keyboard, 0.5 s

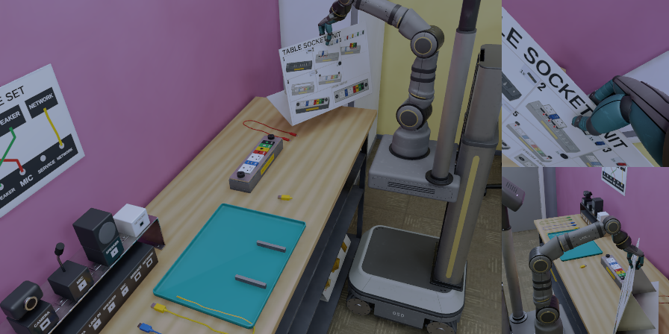R 238 545 1636, 0 100 0, -54 0 84, 0, tips 13 31 104, 17 43 105, 3 43 105. Base. Camera 900, -5 56 83, 100 10 0

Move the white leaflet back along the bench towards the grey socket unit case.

> a4 f1 s42 q24
